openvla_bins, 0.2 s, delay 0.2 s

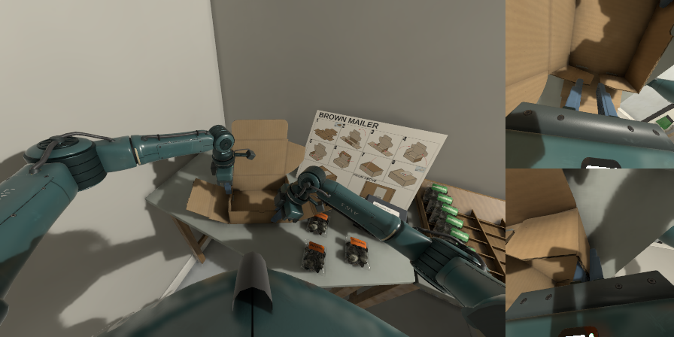R 76 170 585, -40 68 61, 3 68 -73, 3. L -86 68 613, 1 73 69, 3 69 -73, 26. Base. Head 0 43. Camera 560, 0 -73 -68

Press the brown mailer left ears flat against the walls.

128 128 128 128 128 128 0 128 133 126 128 128 128 60 128 128 128 128 128
